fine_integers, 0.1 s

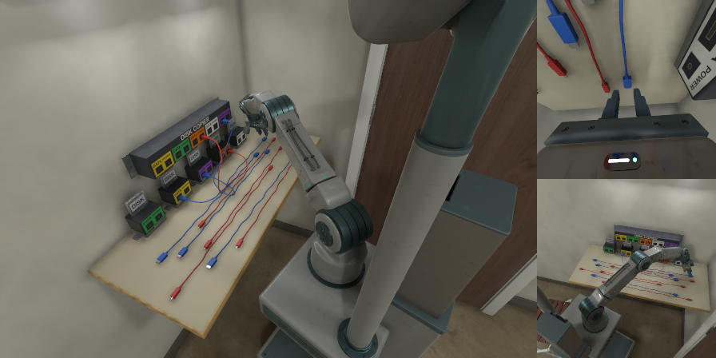R 696 -415 49, 12 -48 -87, 97 26 -1, 25. Base. Camera -93 442 676, 52 -58 -62, -77 -64 -4
69640,-41535,4871,16409,21404,-4473,2480,0,0,0

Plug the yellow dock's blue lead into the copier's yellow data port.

69896,-42015,2958,16311,21467,-4447,2480,-6,0,0
